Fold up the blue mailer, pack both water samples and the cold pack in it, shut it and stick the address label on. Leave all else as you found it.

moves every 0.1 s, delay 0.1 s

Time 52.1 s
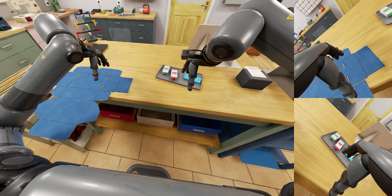C550 R544569336500600500512500599096t517487622i529606624m506607625r482607621e618545269 L443572357501600500487500401096t517513622i529394623m506393625r482393621e384574280 E507550

hold
R500498500 L500498500
R500492500e500492500 L500492500e500492500
R500485500e500484500 L500485500e500484499
R500478500e500478500 L500478499e500478499
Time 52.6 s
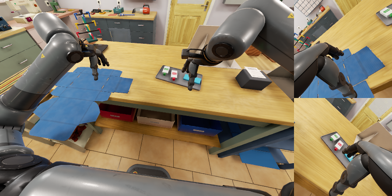C550 R544568336500600500512500599096t517487622i529606624m506607625r482607621e618546269 L443572357501600500487500401096t517513622i529394623m506393625r482393621e384575280 E507550

R500474499e500476500 L500474499e500476501
R500473499e500476501 L500473500e500476502
R500476500e500478500 L500475500e500477502
R500479500e500479500 L500478500e500479501
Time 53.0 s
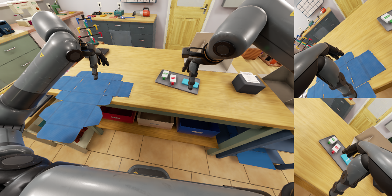C550 R544567335500600500512500599096t517487622i529606624m506607625r482607621e617544270 L443570357501600500487500401096t517513622i529394623m506393625r482393621e384573281 E507550

R500480500e500480500 L500480500e500481500
R500480500e500480500 L500481500e500481500
R500482500e500482500 L500482500e500482499
R500481500e500481500 L500481500e500480499
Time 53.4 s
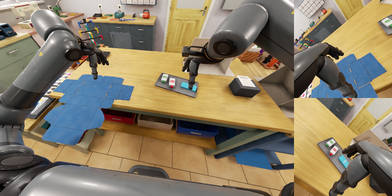C550 R544567336500600500512500599096t517487622i529606624m506607625r482607621e617544270 L443570357501600500487500401096t517513622i529394623m506393625r482393621e384573281 E507550

R500482500e500480499 L500482500e500480498
R500487500e501482499 L500487500e499483497
R500495499 L500494499
hold
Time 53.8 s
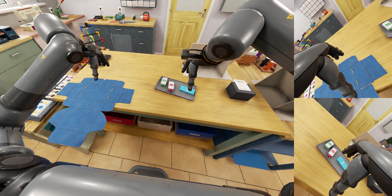C550 R544569336500600500512500599096t517487622i529606624m506607625r482607621e618545270 L443572357500600500487501401096t517513622i529394623m506393625r482393621e384574280 E507550

L500500500
hold
hold
R500499500
B499500504
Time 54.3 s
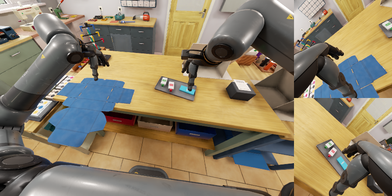C550 R544569335500600500512500599096t517487622i529606623m506607625r482607621e618544269 L443572357501600500487500401096t517513622i529394623m506393625r482393621e384574280 E507550

B498500512
B496500522
B494500531
R498499499 L498500499 B492500539
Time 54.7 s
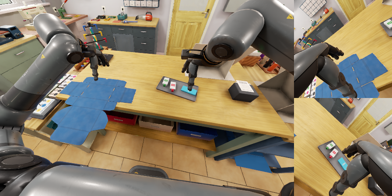C550 R544569336500600500512500599096t517487622i529606624m506607625r482607621e616544270 L443572357500600500487500401096t517513622i529394623m506393625r482393621e383574278 E507550

L498499499 B491500546
B489499552
L499500499 B488499558
R499499500 B487499565
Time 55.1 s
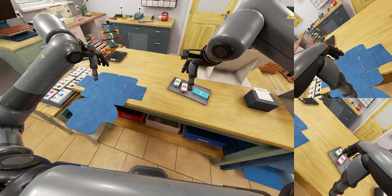C550 R544569336500600500512500599096t517487622i529606623m506607625r482607621e616544271 L443572357500600500487500401096t517513622i529394623m506393625r482393621e383574276 E507550

B486499570
B485499575
L499499499 B484499578
B484499580
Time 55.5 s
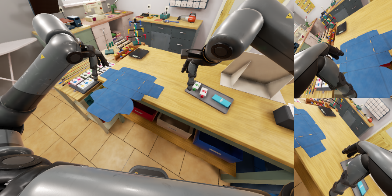C550 R543568336500600500512500599096t517487622i529606623m506607625r482607621e616544272 L442572357501600500487500401096t517513622i529394623m506393625r482393621e382574275 E507550

R500500499 B483499583
B483498584
B483498583
B484498581
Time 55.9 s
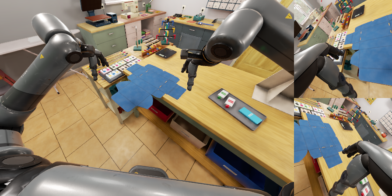C550 R543568336500600500512500599096t517487622i529606623m506607625r482607621e616545273 L442572357501600500487500401096t517513622i529394623m506393625r482393621e382574275 E507550

B484498580
B484498577
B485499574
B486499569
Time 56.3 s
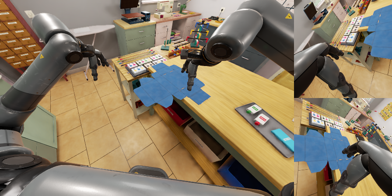C550 R543568336500600500512500599096t517487622i529606623m506607625r482607621e616545272 L442572357501600500487500401096t517513622i529394623m506393625r482393621e382574275 E507550

B487499564
B488499559
R502500500 L502500500 B489499553
B491499545
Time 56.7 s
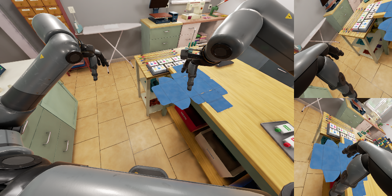C550 R543568336500600500512500599096t517487622i529606623m506607625r482607621e617545270 L442572357501600500487501401096t517513622i529394623m506393625r482393621e384574279 E507550

B493499537
R501500500 B494499529
B495499522
L501500501 B497499514
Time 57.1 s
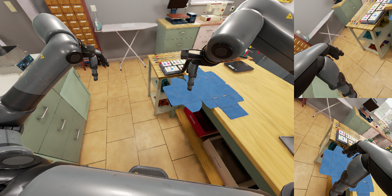C550 R544568336500600500512500599096t517487622i529606623m506607625r482607621e617544270 L443572357501600500487501401096t517513622i529394623m506393625r482393621e384574279 E507550

R502500499 L502499501
R502500500
hold
hold
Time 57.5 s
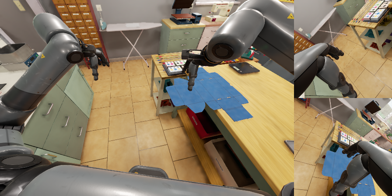C550 R544568336500600500512500599096t517487622i529606623m506607625r482607621e618544269 L443572357501600500487501401096t517513622i529394623m506393625r482393621e384574280 E507550

hold
B500500500
B503500500
B509500500
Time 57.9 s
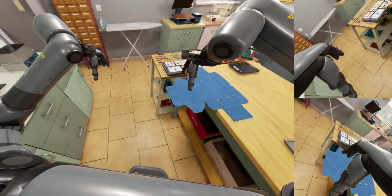C550 R544568336500600500512500599096t517487622i529606623m506607625r482607621e618544270 L443572357501600500487501401096t517513622i529394623m506393625r482393621e385574281 E507550

B518500501
B528500502
B537500504
B545501505
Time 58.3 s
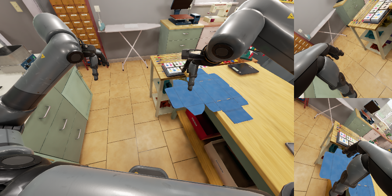C550 R544568336500600500512500599096t517487622i529606624m506607625r482607621e618545273 L443571358501600501487501401096t517513622i529394623m506393625r482393621e384574283 E507550

B551501505
B557501503
B562501501
B565501501
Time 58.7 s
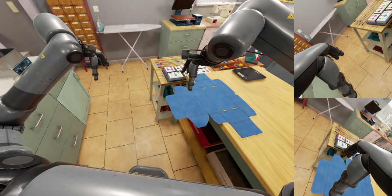C550 R544568336500600500512500599096t517487622i529606623m506607625r482607621e618544274 L443572357501600501487501401096t517513622i529394623m506393625r482393621e385574284 E507550

B567501500
B568501499
B568500499
B565500498
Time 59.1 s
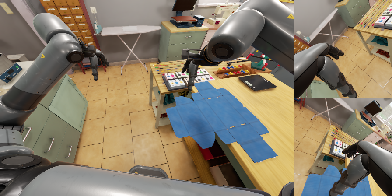C550 R544568336500600500512500599096t517487622i529606623m506607625r482607621e618544273 L443572357501600500487500401096t517513622i529394623m506393625r482393621e385574284 E507550

B563500499
B558500500
B553500500
B545500499
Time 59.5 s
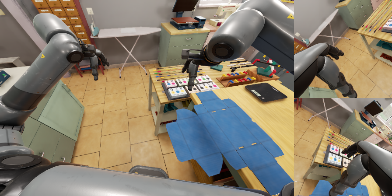C550 R544569335500600500512500599096t517487622i529606623m506607625r482607621e618544272 L443572357500600500487500401096t517513622i529394623m506393625r482393621e384574282 E507550

B538500499
B530500500
B521500500
B511500500
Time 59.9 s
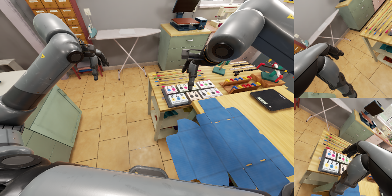C550 R544569335500600500512500599096t517487622i529606623m506607625r482607621e618544269 L443572357500600500487500401096t517513622i529394623m506393625r482393621e384574280 E507550

B503500498
B500500493
B499500485
B499500476
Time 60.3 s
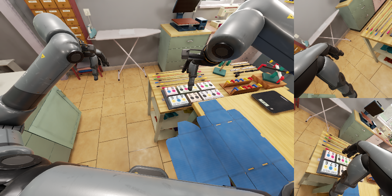C550 R544568336500600500512500599096t517487622i529606623m506607625r482607621e618544269 L443572357501600500487501401096t517513622i529394623m506393625r482393621e385574281 E507550

R502501502 L502501502 B499500468
B500500461
R502500499 L502499500 B499500455
B499500450
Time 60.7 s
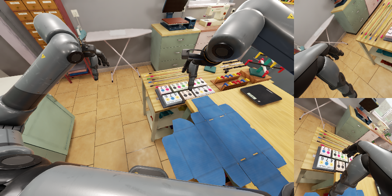C550 R544568336500600500512500599096t517487622i529606623m506607625r482607621e619544266 L443572357501600500487500401096t517513622i529394623m506393625r482393621e386574282 E507550

B499500445
B499501438
B498501433
R501500500 L501500500 B498501428
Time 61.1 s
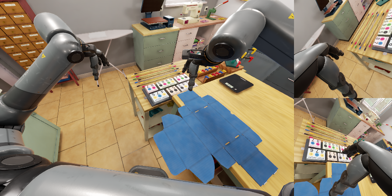C550 R544568335500600500512500599096t517487622i529606623m506607625r482607621e618544269 L443572357501600500487500401096t517513622i529394623m506393625r482393621e385574280 E507550

B498501425
B498501422
L501500500 B498501419
B498501416
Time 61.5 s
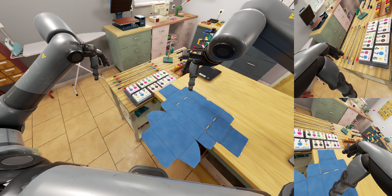C550 R544568335500600500512500599096t517487622i529606623m506607625r482607621e619544265 L443572357501600500487500401096t517513622i529394623m506393625r482393621e386574284 E507550

B498501415
B498501414
B499501416
B499501417
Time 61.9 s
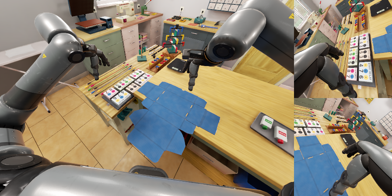C550 R544568335500600500512500599096t517487622i529606623m506607625r482607621e618544269 L444572358501600500487500401096t517513622i529394623m506393625r482393621e384574280 E507550

B498501419
B498501421
B499501425
B499501429
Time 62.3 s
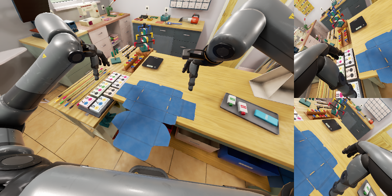C550 R544568335500600500512500599096t517487622i529606623m506607625r482607621e619544265 L444572358500600500487500401096t517513622i529394623m506393625r482393621e386574284 E507550

L499500500 B499501433
B499501439
B499501444
L499500499 B499501450
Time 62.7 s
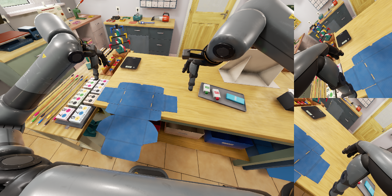C550 R544568335500600500512500599096t517487622i529606623m506607625r482607621e619544266 L443572358500600500487500401096t517513622i529394623m506393625r482393621e386574283 E507550

B499501457
R499500500 B500501465
B500501471
L498500500 B500501478
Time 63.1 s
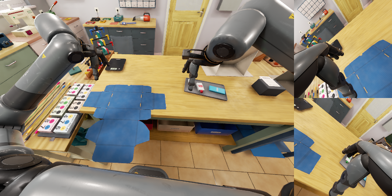C550 R544568335500600500512500599096t517487622i529606623m506607625r482607621e618544268 L443572358500600500487500401096t517513622i529394623m506393625r482393621e385574282 E507550

B500501485
R499499500
L499500499
R499500500
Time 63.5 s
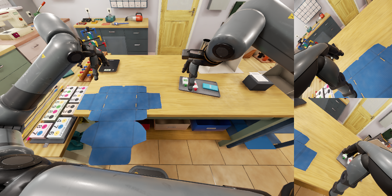C550 R544568336500600500512500599096t517487622i529606623m506607625r482607621e617544269 L443572357500600500487500401096t517513622i529394623m506393625r482393621e384574280 E507550

hold
hold
hold
B500500500
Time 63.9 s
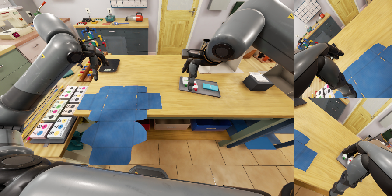C550 R544568335500600500512500599096t517487622i529606623m506607625r482607621e618544269 L443572357501600500487500401096t517513622i529394623m506393625r482393621e384574280 E507550

R499500500500500501500
R494502499498500504500
R488504497496500508500
R482506495494500513500e499507502
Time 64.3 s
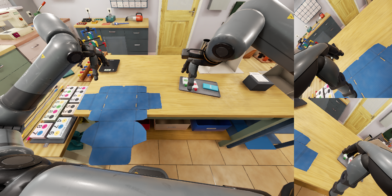C550 R542569335496600498512503599096t517487622i529606623m506607625r482607621e617546270 L443572357501600500487500401096t517513622i529394623m506393625r482393621e384574280 E507550

R475506493492501518500e498507503
R469506491488502523500e497510504
R464503490485503528500e498514503
R460497490482506532500e497517504
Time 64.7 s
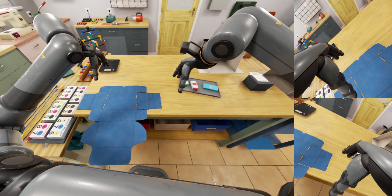C550 R529571331467593484510520597096t517487622i529606623m506607625r482607621e617550271 L443572357501600500487500401096t517513622i529394623m506393625r482393621e384574280 E507550

R459490491479508536500e497520503
R460482494474511539500e495523504
R464474500470514542500e495526502
R471466509465516544500e495526501
